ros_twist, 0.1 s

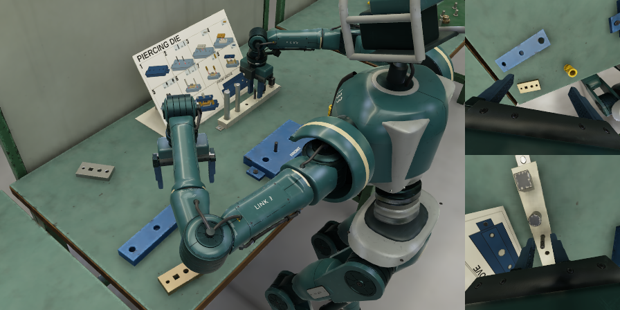R 567 -211 870, 1 0 -100, -100 2 -1, 32. L 331 361 1033, 0 1 -100, -64 -77 0, 110. Base. Camera -256 884 1834, 47 -56 -68, -76 -65 0

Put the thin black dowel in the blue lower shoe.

right_twist: {linear: {x: 0.000, y: 0.000, z: 0.000}, angular: {x: 0.00, y: 0.00, z: 0.00}}
right_gripper: {position: 0.000}
left_twist: {linear: {x: 0.000, y: 0.000, z: 0.000}, angular: {x: 0.00, y: 0.00, z: 0.00}}
left_gripper: {position: 0.110}
cmd_vel: {linear: {x: 0.000, y: 0.000}, angular: {z: 0.00}}
